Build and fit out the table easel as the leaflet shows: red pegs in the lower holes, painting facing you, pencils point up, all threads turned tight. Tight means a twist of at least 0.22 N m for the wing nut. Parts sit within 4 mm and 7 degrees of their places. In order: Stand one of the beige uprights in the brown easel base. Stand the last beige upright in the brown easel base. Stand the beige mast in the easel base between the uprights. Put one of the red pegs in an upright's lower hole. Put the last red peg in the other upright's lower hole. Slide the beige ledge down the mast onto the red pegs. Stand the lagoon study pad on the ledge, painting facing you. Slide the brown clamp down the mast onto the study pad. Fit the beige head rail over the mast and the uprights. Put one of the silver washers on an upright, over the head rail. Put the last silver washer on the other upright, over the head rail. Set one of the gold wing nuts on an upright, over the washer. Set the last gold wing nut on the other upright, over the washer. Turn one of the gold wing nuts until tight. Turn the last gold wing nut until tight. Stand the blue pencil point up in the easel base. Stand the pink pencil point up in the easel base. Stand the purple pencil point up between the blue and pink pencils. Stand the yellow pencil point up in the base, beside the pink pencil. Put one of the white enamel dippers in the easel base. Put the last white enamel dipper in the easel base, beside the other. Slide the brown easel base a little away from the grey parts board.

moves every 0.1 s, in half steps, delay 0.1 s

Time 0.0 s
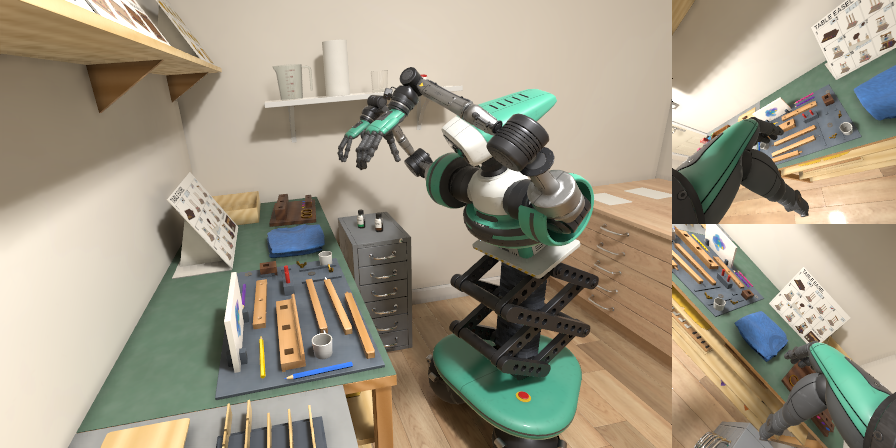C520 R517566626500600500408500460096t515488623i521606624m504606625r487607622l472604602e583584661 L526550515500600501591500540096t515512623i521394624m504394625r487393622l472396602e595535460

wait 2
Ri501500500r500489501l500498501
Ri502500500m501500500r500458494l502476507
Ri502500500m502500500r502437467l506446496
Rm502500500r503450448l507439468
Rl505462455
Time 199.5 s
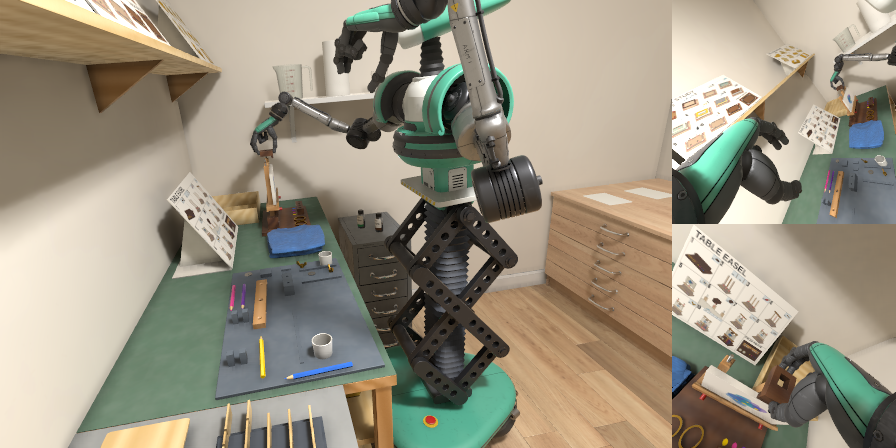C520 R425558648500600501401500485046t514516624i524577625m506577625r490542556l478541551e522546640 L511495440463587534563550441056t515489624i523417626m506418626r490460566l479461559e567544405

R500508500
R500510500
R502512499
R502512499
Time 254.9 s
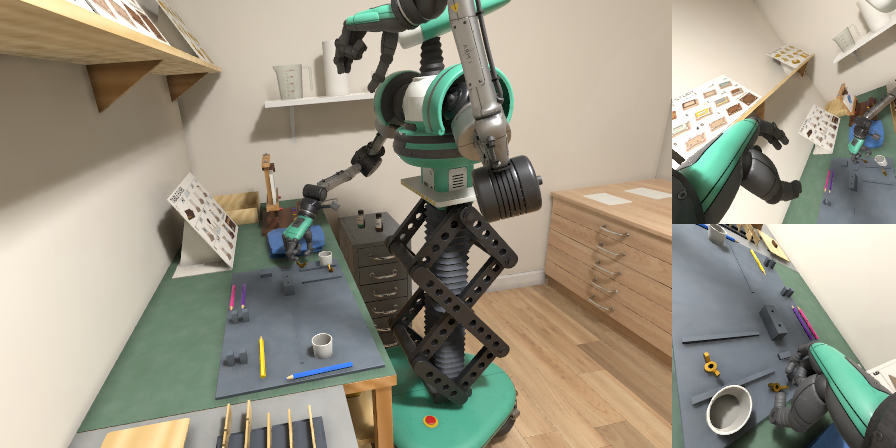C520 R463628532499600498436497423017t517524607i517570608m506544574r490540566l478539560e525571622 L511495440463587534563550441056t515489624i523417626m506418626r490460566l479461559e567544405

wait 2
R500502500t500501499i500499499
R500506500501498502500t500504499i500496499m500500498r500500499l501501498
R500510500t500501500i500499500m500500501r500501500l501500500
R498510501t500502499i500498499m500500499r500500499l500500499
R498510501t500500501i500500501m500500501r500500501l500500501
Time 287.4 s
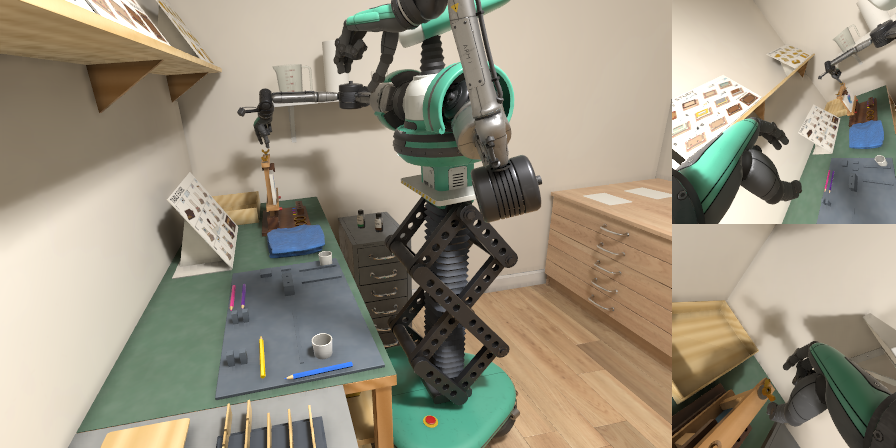C520 R420552671508598520442488581030t515517625i515581626m506543574r490540566l479539559e517511645 L511495440463587534563550441056t515489624i523417626m506418626r490460566l479461559e567544406

R501498502510446493500t500508500i500488500
R502500499510446493500t500509500i500487500
R503500500508446491500t500510500i500488500
R503500500510446490500t500504499i500495499
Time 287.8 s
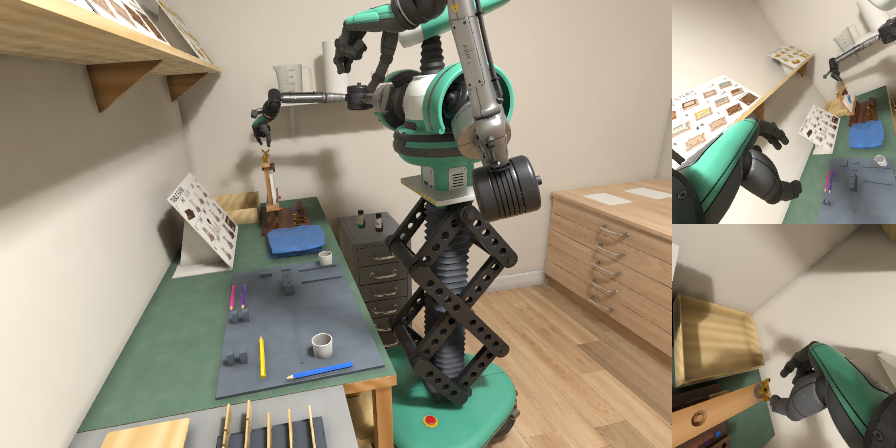C520 R420552672505596528418488556015t515526625i515568626m506543574r490540566l479539559e522513648 L511495440463587534563550441056t515489624i523417626m506418626r490460566l479461559e567544406

R503500500510446490500i500497500
R502500499510446490500t500500499i500498500
R500498497508446491500t500505499i501493499m500500499
R503498498510446493500t500500501i500499500m500500501
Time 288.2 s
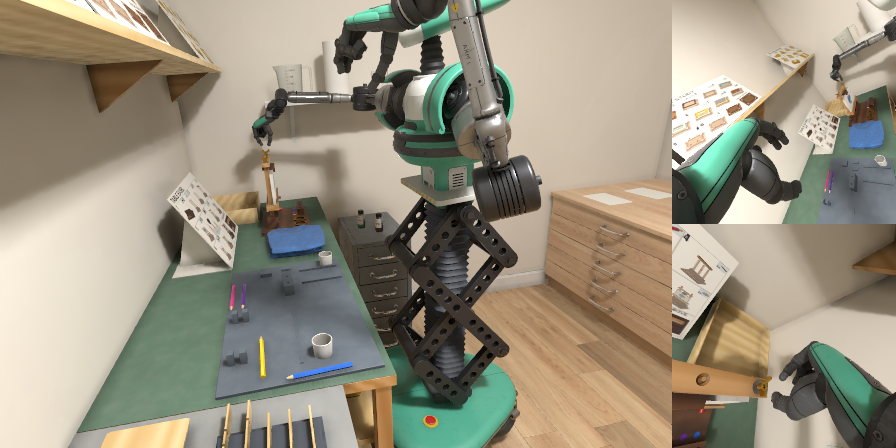C520 R420552672499593537402493517007t515530624i516561625m506544574r490540566l479539559e529514651 L511495440463587534563550441056t515489624i523417626m506418626r490460566l479461559e567544406

R503500498511446492500t500499501i500499500
R502500496511446492500t500503499i500497499m500500499r500501499
R501498494511448492500t500502500i500501500m500500499r500500501
R504498495512448493500m500501500r500500501
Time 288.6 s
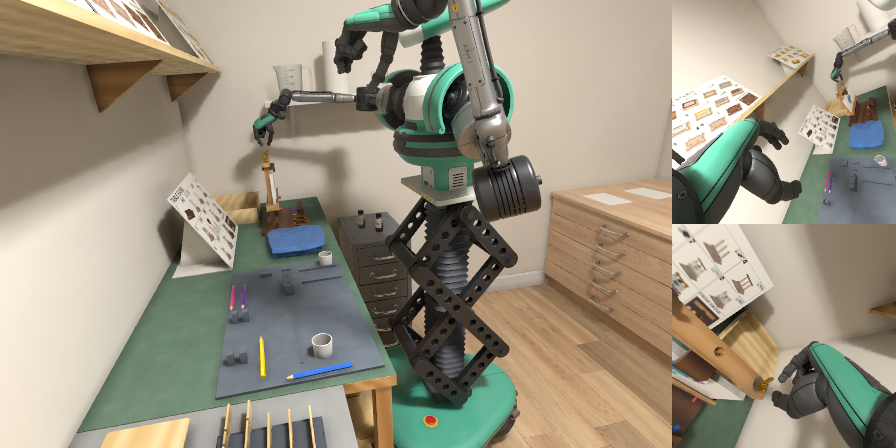C520 R420552671490590542402499479004t515532624i516558625m506544573r490540565l479539559e532515651 L511495440463587534563550441056t515489624i523417626m506418626r490460566l479461559e567544406

R502498493512446493500m500500501
R501498492512448496500
R501500492512452496500
R501502494510460497500
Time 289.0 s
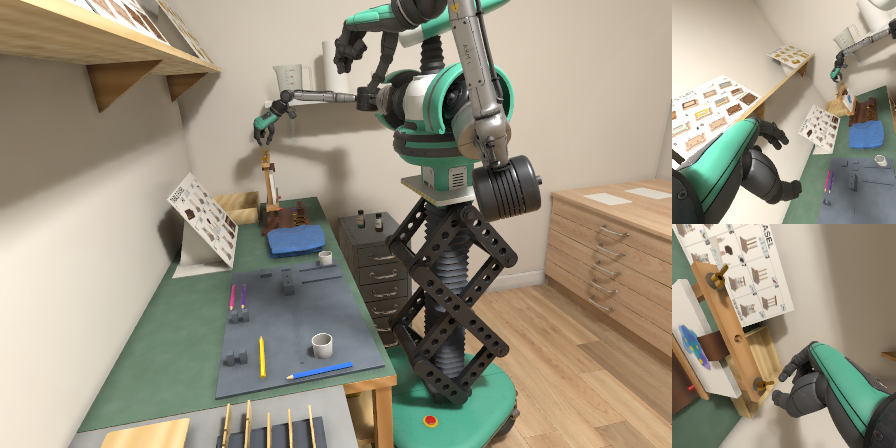C520 R420552670478587544416505447006t515532624i516561625m506544575r490540566l479539559e532515652 L511495440463587534563550441056t515489624i523417626m506418626r490460566l479461559e567544406

R499504498508468497500
R500506503505476496500
R501506504503484498500
R500504503
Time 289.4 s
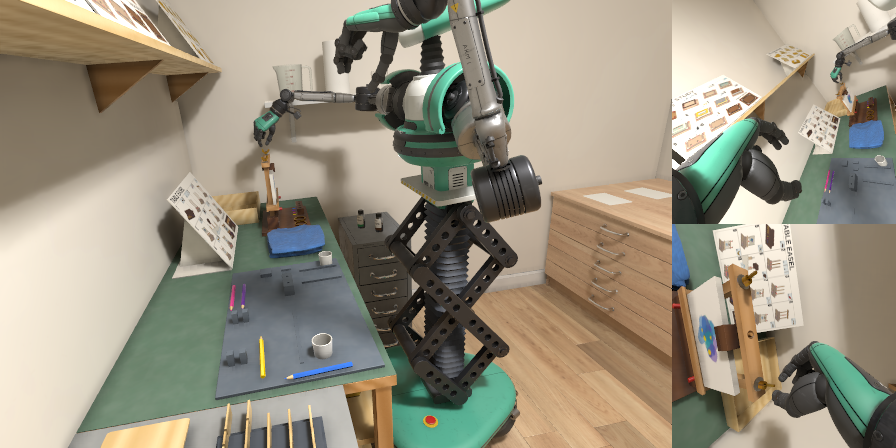C520 R420553670472586543427509433006t515531624i516561625m506544575r490540566l479539559e531515651 L511495440463587534563550441056t515489624i523417626m506418626r490460566l479461559e567544406

R500500500500496500500
hold
hold
hold
